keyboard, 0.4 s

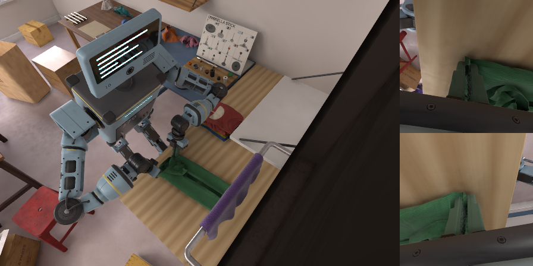R -263 1057 515, 21 94 26, -79 0 61, 6. L -176 1057 621, -21 94 -27, 80 0 -61, 6. Base. Camera 1854, -3 81 58, 100 4 0

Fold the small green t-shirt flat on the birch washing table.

R> d4 r26 s3 e1 z2 L> d4 r26 s2 k1 e1 l1
